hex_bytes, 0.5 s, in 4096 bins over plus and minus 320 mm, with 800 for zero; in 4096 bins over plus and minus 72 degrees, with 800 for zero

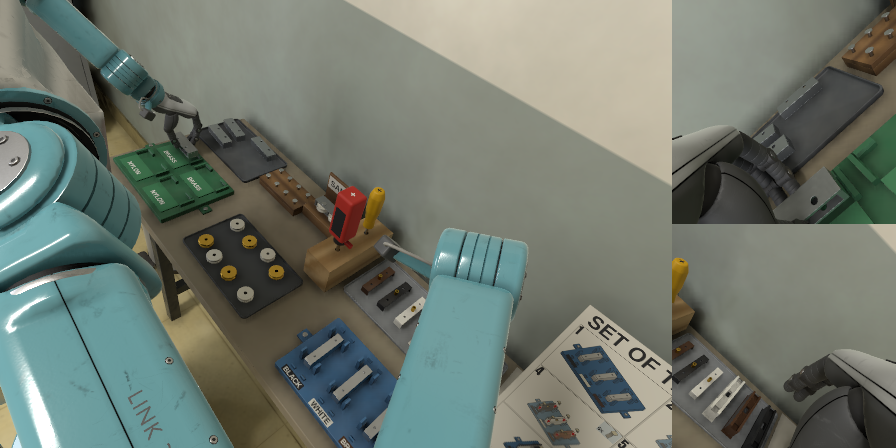R 230 443 288, 0 100 0, 74 0 67, 96, tips 15 -12 123, 21 106 124, 4 106 125. L -273 655 872, 0 100 0, -73 0 -68, 21, tips 15 -27 124, 24 -63 126, 7 -64 125. Base. Camera 706, 12 71 70, 99 -17 0

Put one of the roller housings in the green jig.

8008008008008008000008008008008008008008008008007FD8028378018017F3EE6800800800800800800800800800800800800
